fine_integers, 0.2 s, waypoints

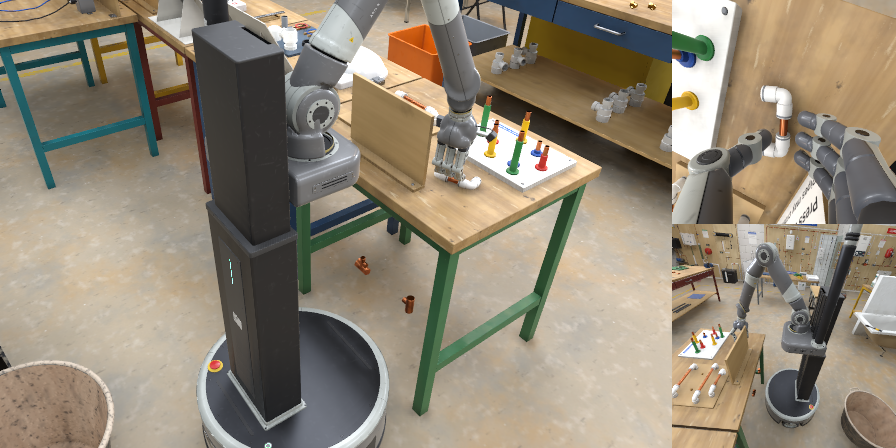R 528 -53 73, 20 7 -98, -92 -33 -21, 30, tips 0 -28 175, 30 26 178, 0 25 178, -30 26 178. Base. Camera -563 -973 936, 47 64 -62, 82 -58 2
52804,-5263,7339,-24189,17086,-1843,3021,0,-2803,17546,3034,2610,17787,0,2548,17780,-3034,2618,17779,0,0,0

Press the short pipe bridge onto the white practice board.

52814,-5264,7342,-24197,17071,-1842,3083,0,-2817,17542,3034,2616,17781,0,2616,17749,-3034,2623,17773,1,-1,4
